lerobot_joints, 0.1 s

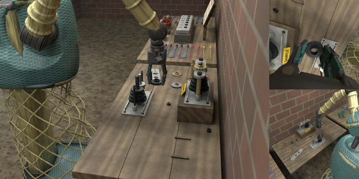R joints 149 21 5 117 -34 -37 -59, 647 -297 201, -1 1 -100, -99 14 1, 50. Torso joints 649. Base. Camera 663 -1577 784, -8 89 -44, 100 8 -3
{"j1.pos": 149.2, "j2.pos": 20.7, "j3.pos": 5.3, "j4.pos": 117.2, "j5.pos": -34.5, "j6.pos": -37.4, "j7.pos": -59.3, "grip.pos": 45, "t1.pos": 648.5, "forward.pos": 0.0, "left.pos": 0.0, "turn_left.pos": 0.0}

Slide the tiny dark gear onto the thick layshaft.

{"j1.pos": 151.8, "j2.pos": 17.9, "j3.pos": 6.8, "j4.pos": 122.7, "j5.pos": -33.3, "j6.pos": -35.1, "j7.pos": -55.9, "grip.pos": 32, "t1.pos": 648.6, "forward.pos": -0.1, "left.pos": 0.0, "turn_left.pos": 0.0}
